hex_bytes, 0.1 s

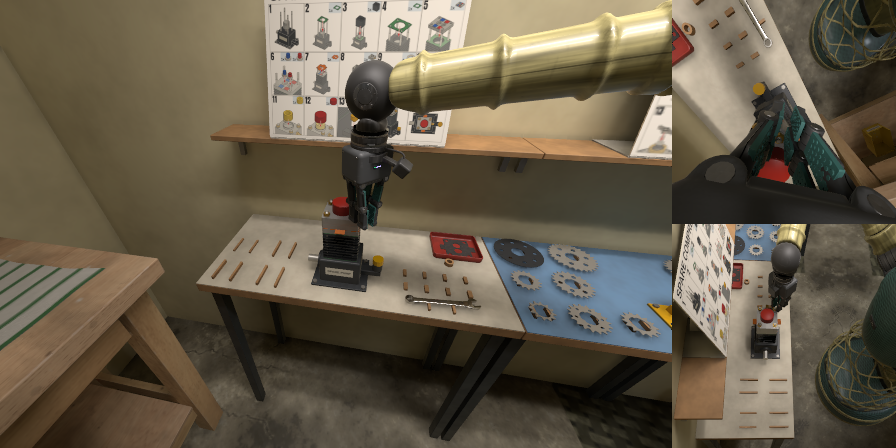R 56 289 447, -1 100 0, -83 0 -56, 12. Camera 509, 0 57 82, 100 0 0

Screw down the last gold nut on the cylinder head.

7FB82F8008087F1A65FF2
